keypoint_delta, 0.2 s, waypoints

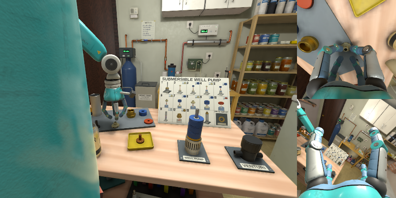R 245 -293 67, -21 7 97, 95 25 19, 126, tips 0 -73 123, 72 0 123, 0 72 123, -72 0 123. L -141 240 482, -1 100 0, 38 1 -92, 28, tips 0 21 123, 20 0 123, 0 -20 123, -21 0 123. Base. Head 60 19. Camera 306, 0 33 95, 100 0 0

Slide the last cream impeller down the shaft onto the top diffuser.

R500500500 L496505502502500495498500504t500500500i501500500m500499500r499500500
